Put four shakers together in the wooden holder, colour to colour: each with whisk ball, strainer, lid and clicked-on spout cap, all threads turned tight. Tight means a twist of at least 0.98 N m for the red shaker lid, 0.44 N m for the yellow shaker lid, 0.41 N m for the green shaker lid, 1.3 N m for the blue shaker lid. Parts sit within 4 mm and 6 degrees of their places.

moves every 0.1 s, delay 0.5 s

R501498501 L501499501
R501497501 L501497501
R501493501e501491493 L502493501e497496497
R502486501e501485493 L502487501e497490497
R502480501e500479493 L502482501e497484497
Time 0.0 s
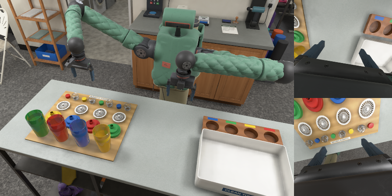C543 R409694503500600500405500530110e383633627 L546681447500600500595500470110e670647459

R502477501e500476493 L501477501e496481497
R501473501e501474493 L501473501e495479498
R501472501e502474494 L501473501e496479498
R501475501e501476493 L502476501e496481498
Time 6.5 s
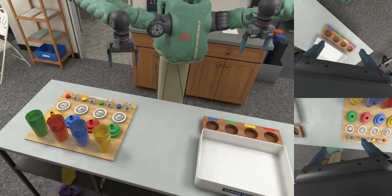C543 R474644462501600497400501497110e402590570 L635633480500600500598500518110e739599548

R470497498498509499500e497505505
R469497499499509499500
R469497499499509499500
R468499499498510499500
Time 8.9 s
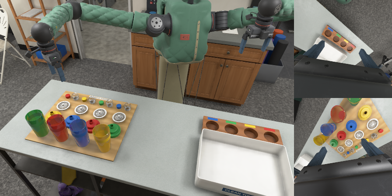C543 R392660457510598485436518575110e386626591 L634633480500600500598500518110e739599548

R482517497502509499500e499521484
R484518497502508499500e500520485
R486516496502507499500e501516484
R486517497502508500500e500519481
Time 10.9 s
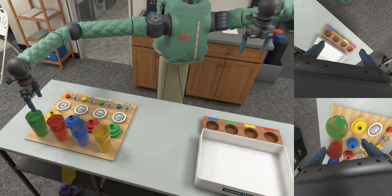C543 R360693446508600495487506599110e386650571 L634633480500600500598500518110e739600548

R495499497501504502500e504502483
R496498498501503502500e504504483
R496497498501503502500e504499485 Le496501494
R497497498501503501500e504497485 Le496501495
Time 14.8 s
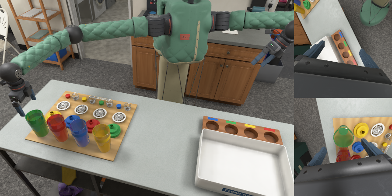C543 R352693440500600500505500600110e389649562 L648653477447585500571545555110e762629572

L510515495502487514500
L510516494502487514500
L511516494502487513500e504512514
L511516494502487513500
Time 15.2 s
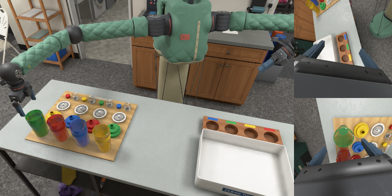C543 R352693440500600500505500600110e389649562 L653660475430571491549556567110e767639582

L509515494502487513500
L509515493503486512500
L510516492503486512500
L510516492502486511500
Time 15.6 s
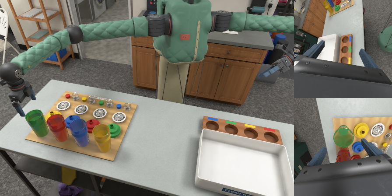C543 R352693440500600500505500600110e389649561 L657668472420556479523561576110e770646591

L509516492503485511500
L509516491503485511500
L510516491503485511500
L510516491504485510500
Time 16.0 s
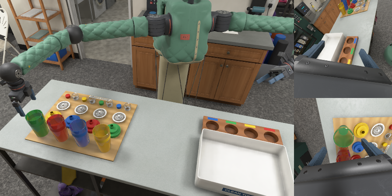C543 R352693440500600500505500600110e389649561 L661675468416541464495559580110e771652598

L509516491504485509500
L510516491504484509500
L511516492504484510500
L512516492505485510500
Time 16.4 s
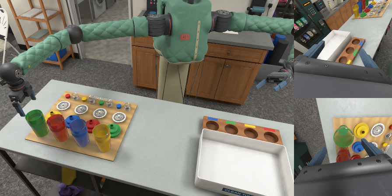C543 R352693440500600500505500600110e389649561 L665683464420530447467552579110e772656602

R501496501 L513517493505485509500
R501490501 L513517493506485508500
R502485501500500500495 L514518493507485509482
R501486501 L515516493507485509500e499495489
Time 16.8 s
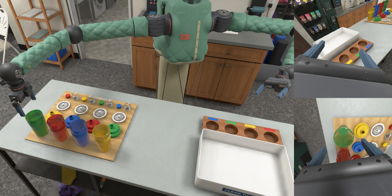C543 R352693440500600500505500600110e389649561 L669690459431523431443541571110e772658604

L516517495507485508500
R502505502500500501500 L517517495508484507500
R502518502 L516516496509485506500
R500524502 L514513497509487505500
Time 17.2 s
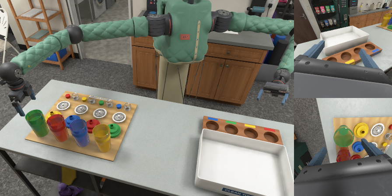C543 R352691440500600500505500600110e389649561 L674698455445521419423526559110e772656602

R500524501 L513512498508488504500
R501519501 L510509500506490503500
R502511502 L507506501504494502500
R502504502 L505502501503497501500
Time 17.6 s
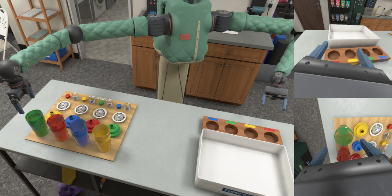C543 R353692440500600500505500600105e389649561 L681706452462525411409510541092e772653599

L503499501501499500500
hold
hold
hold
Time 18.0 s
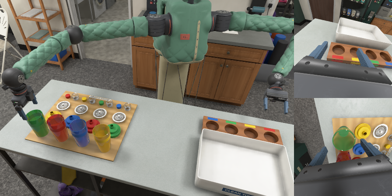C543 R352702440500600500505500600105e389650562 L685711451475533409404501527092e771651597

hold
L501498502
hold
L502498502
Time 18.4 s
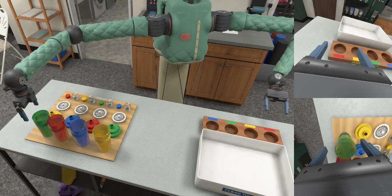C543 R353703440500600500505500600105e389650562 L686712451476534409403500525092e771650597

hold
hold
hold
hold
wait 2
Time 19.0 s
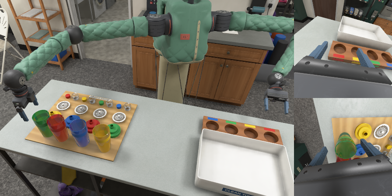C543 R353703440500600500505500600105e389650562 L686711451476534409403500525092e771650597

R509502502
R518507502
R523511502
R521514501
R514520501
R506525501
R501521501
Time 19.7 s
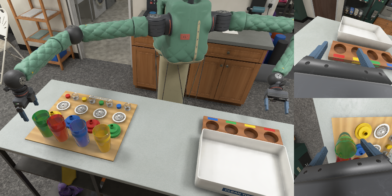C543 R355704440500600500505500600105e388651563 L686711451476534409403500525092e771650597

R500514501
R501506502
L501499502
hold
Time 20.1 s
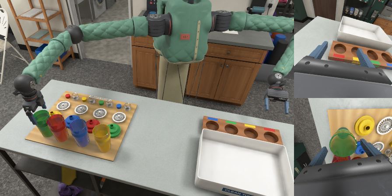C543 R362712440499600500505500600105e388652564 L687711451476534409403500525092e771650597

R501497501500500500476
hold
hold
hold
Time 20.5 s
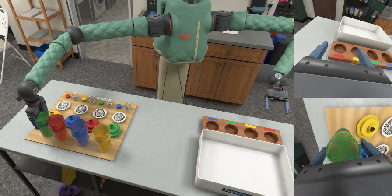C543 R362719440500600500505500600105e388652564 L686711451476534409403500525092e771650597

hold
R501498502500500500493
R501496502
R501487501500500500504
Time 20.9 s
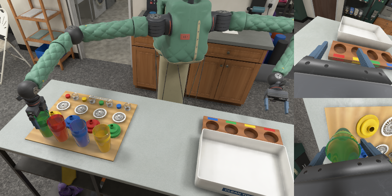C543 R362718440500600500505500600094e388652564 L686711451476534409403500525092e771650597

R501475501
R501461502
R501451502
R501445501
R501444501
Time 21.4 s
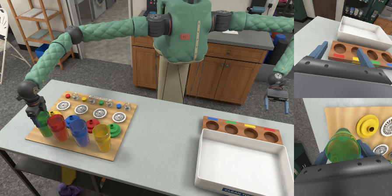C543 R362717440500600500505500600085e388652564 L686711451476534409403500525092e771650597

R501445501
R503448501
R509457501
R518466502
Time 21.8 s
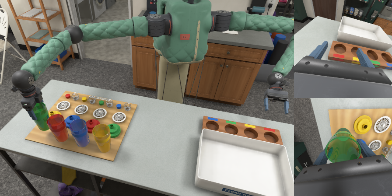C543 R362697440500600500505500600085e388650564 L686711451476534409403500525092e771650597

R533478502
R546490502
R553498503
R555501503
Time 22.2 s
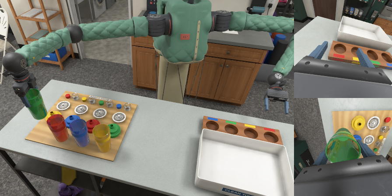C543 R363676440500600500505500600085e389648561 L686711451476534409403500525092e771650597

R557503502
R557504502
R557504502
R556503502e504497489
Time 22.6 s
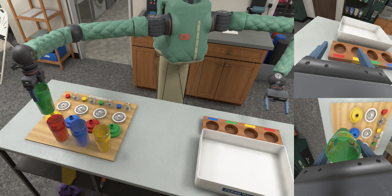C543 R381671440499600500505500600085e388648563 L686711451476534409403500525092e771650597

R555503502e505497487
R555503503e506498485
R555504503e507500482
R556503502e508498480
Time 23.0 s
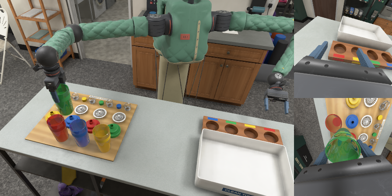C543 R405673440499600500505500600085e389649563 L686711451476534409403500525092e771650597

R556503502
R554502502
R556503502
R554502503
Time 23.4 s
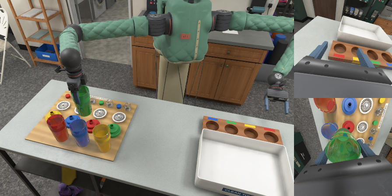C543 R429676441499600500505500600085e390647559 L686711451476534409403500525092e771650597

R555503503
R554503502e515494469
R556503502e518494465
R554502503
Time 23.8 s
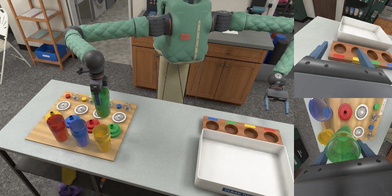C543 R453678441499600500505500600085e393647550 L686711451476534409403500525092e771650597

R556503503
R554503502
R553503502
R554502503e527496462
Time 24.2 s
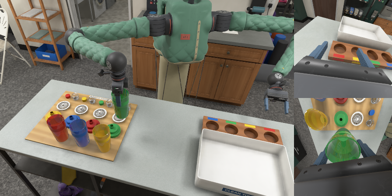C543 R477680441499600500505500600085e398645539 L686711451476534409403500525092e771650597

R554502503e529496462
R555503503e532497461
R553504502e532499463
R554503502e536498462
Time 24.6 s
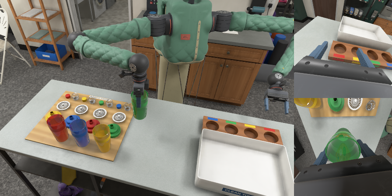C543 R501682442499600500505500600085e407645524 L687711451476534409403500525092e771650597

R555503503e539498462
R554503503e541500463
R553502502e542500465
R553503502e543499467
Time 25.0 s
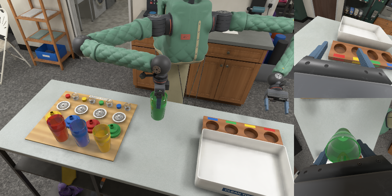C543 R525684442499600500505500600085e418643510 L687711451476534409403500525092e771650597

R552504502
R553503502
R553503503
R553503502
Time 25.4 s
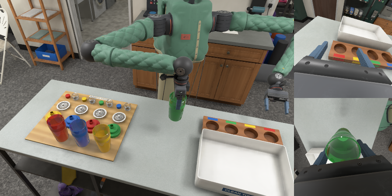C543 R549686443499600500505500600085e435641495 L687711451476534409403500525092e771650597

R553503502e549500476
R552503502
R553503503
R553504503
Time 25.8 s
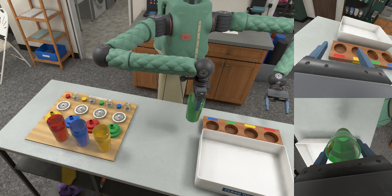C543 R573688443499600500505500600085e453641482 L687711451476534409403500525092e771650597

R552503502
R552504502
R548509502
R542515502
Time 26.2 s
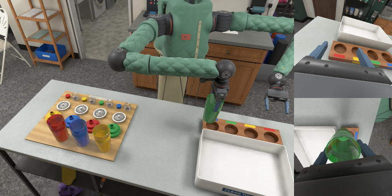C543 R597691443499600501505499600085e474641473 L687711451476534409403500525092e771650597

R528523502e533512495
R513527501
R503523501
R499516501
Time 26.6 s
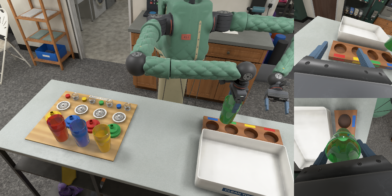C543 R620694444499600500505500600085e496643467 L687712451476534409403500525092e771650597

R498508501
hold
hold
hold
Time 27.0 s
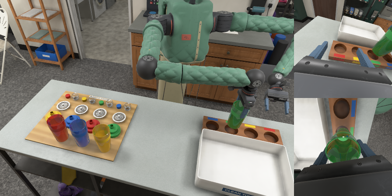C543 R629705444499600500505500600085e504647466 L687711451476534409403500525092e771650597

hold
hold
R497498501
R496498501
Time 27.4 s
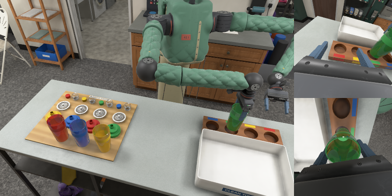C543 R629707444500600500505500600085e504649466 L687711451476534409403500525092e771650597

R496498501
hold
hold
hold
R499507500
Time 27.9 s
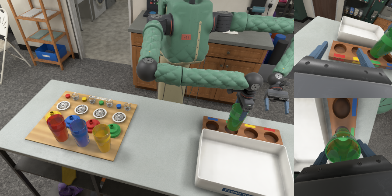C543 R628707444500600500505500600085e503649466 L687711451476534409403500525092e771650597

R498516499
R498521499
R498520500
R498517502
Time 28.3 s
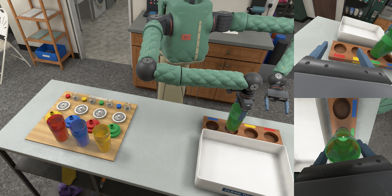C543 R628707444500600500505500600085e503649466 L687711451476534409403500525092e771650597

R499512502
R499506501
hold
hold
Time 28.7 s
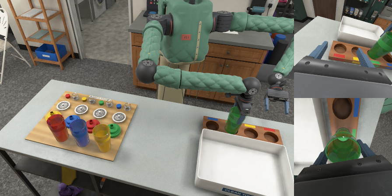C543 R628716443500600500505500600085e503653466 L687711451476534409403500525092e771650597

hold
R499500501500500500512
hold
hold
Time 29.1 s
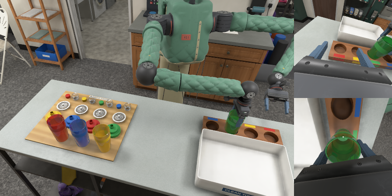C543 R628719443500600500505500600085e503655466 L687711451476534409403500525092e771650597

hold
R499496501
R498487501
R498478501
R496469501
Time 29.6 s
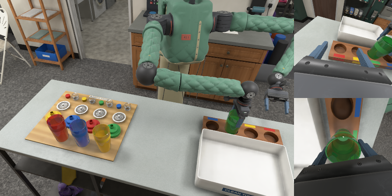C543 R628720443500600500505500600097e503655466 L687711451476534409403500525092e771650597

R491464500
R478469498
R465478495500500500508
R453488493
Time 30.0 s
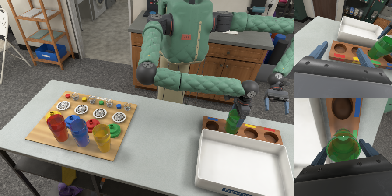C543 R628715443500600500505500600097e503653466 L687711451476534409403500525092e771650597

R449495493e462501508
R447498493e461500510
R448498493
R448499493
